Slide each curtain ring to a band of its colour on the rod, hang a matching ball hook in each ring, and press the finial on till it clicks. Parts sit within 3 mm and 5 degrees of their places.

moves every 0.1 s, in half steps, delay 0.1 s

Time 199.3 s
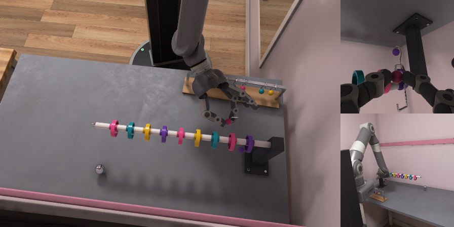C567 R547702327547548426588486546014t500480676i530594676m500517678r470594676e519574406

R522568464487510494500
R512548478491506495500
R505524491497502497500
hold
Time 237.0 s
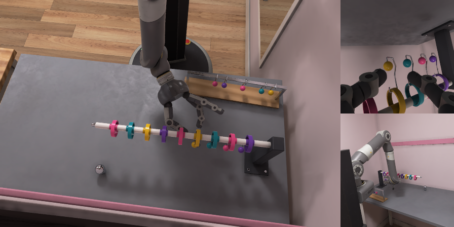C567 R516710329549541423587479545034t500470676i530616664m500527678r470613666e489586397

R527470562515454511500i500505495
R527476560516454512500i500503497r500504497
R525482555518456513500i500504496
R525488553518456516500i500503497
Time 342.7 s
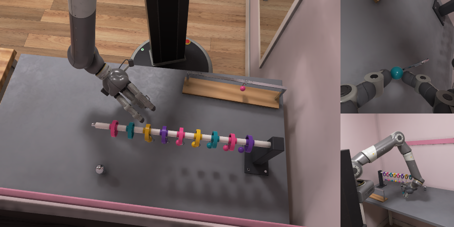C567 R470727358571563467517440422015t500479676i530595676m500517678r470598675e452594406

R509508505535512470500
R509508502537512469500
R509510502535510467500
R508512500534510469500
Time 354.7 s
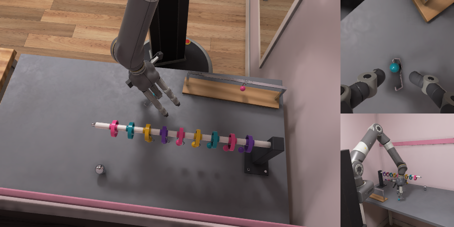C567 R477725371522597509564492423038t500468676i530625657m500530678r470625657e499577402

R484530488517498475500
R495518490516498477500
R500504494513498482500
R504500498507498490500
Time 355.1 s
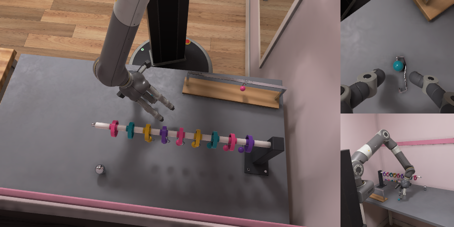C567 R474730369537590522564492424039t500468676i530625657m500530678r470625657e489588396

hold
hold
hold
R506514503
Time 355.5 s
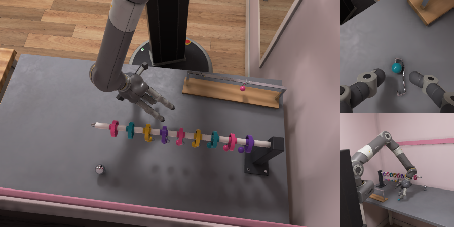C567 R475730369540589523564491424039t500468676i530625657m500530678r470625657e488589395

R513530506e495514493
R517536508
R516532509
R509518508
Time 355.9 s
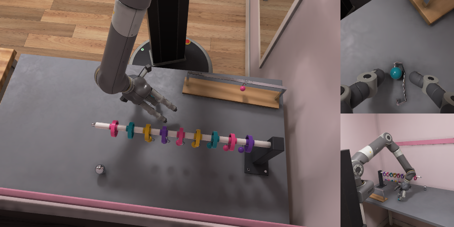C567 R478736371540589524564491424039t500468676i530625657m500530678r470625657e488592394

hold
R500500500
hold
Rt500504500m500495500
Rt500505500
Rm500495500
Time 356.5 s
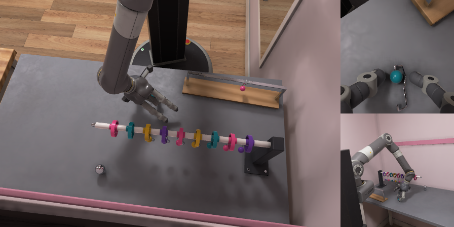C567 R478737371540589523564491424037t500469676i530625657m500529678r470625657e488593393

Rt500505500m500495500
Rt500505500m500495500
Rm500495500
Rt500505500m500495500
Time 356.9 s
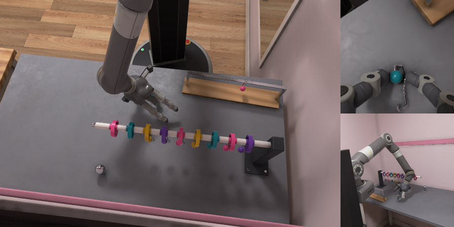C567 R478737371540589523564491424025t500475676i530625657m500523678r470625657e488593393

Rt500504500m500495500
Rt500504500m500495500
Rt500501500m500497499
Rt500505498i500496504m500491496r500496504
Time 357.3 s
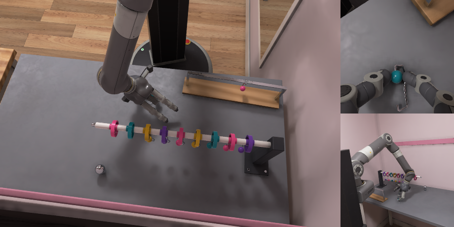C567 R478737371540589523564491424017t500478676i530625657m500518679r470625657e488593393

Rt500509496i500493506m500485493r500493506
R500498500t500510496i500493506m500484493r500493506
R503478500497500497500t500511496i500492506r500492506
R508462500494498495500i500492506m500485494r500492506
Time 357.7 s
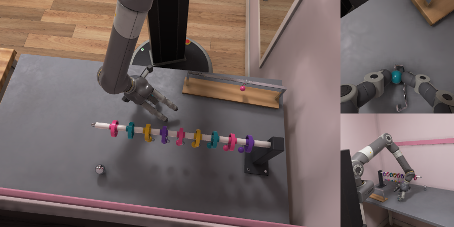C567 R478737371540589523564491424014t500479675i530619662m500517677r470619662e488593393

R518466498483492489500i500492506r500492506
R528480496472488483500i500492505r500492505
R531488493466486477500i500492505r500492505
R529488489462484476500i500492505r500492505
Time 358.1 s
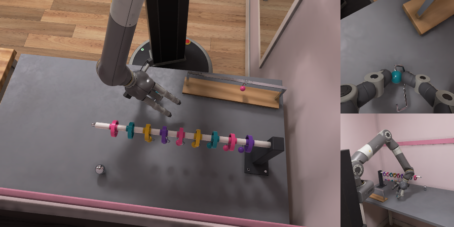C567 R484730370547587512567473431014t500479675i530608669m500517678r470608669e482584399

R525488485459484479500i500492505r500492505
R520490481458484481500
R513494477458484484500
R504494471457486485500
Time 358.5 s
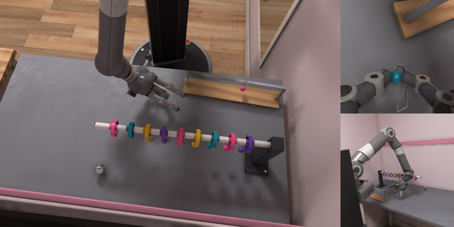C567 R489728367559581495569447450014t500479675i530600674m500517678r470601674e473582402

R500494470456488489500e433514520
R496492469456488492500
R491488468455488496500
R490486466452488502500
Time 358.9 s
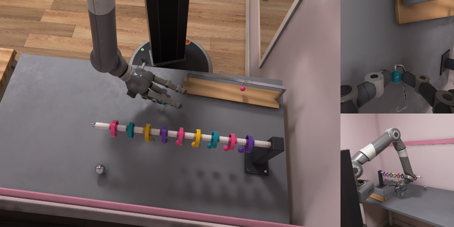C567 R489726358567570474568429483014t500479675i530599675m500517678r470599675e458585407

R487482467452490508500
R483480465454492512500
R477478466455494516500
R473478464457496520500
